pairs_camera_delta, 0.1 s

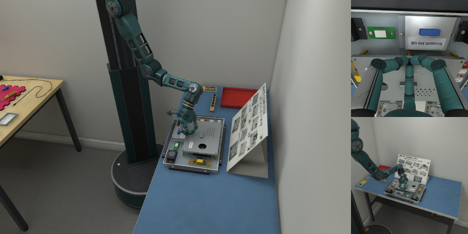R 63 80 1475, 5 79 62, 65 -49 57, 7, tips 0 -11 151, 9 5 151, -11 6 151. Base. Camera 1043, -5 -79 -62

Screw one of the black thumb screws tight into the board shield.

position x=+1 y=+0 z=-1 rotation rx=+1.4 ry=+24.0 rz=+18.8 grip=-7 thumb thumb_x=+0 thumb_y=+6 thumb_z=-3 index index_x=-9 index_y=-5 index_z=-5 middle middle_x=+9 middle_y=-5 middle_z=-5 | base forward=+0 left=+0 turn_left=+0.0
